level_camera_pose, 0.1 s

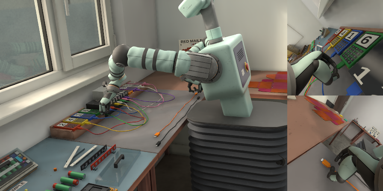R 261 559 1744, 6 98 17, 91 2 -40, 9, tips 15 24 91, 15 55 91, 5 36 62. L -235 536 1436, -11 99 2, 44 3 90, 0, tips 12 -36 91, 15 -46 93, 6 -38 52. Base. Camera 573, -2 30 95, 100 8 0
R565640686506598517591502460009t500500500i500500500m500500500 L441634609489599502544503590000t500500500i500500500m500500500 B500500500

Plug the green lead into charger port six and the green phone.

R565640686506598517591501459010t499500500i500500501m500500499 Lt504496494i502507493m500501505
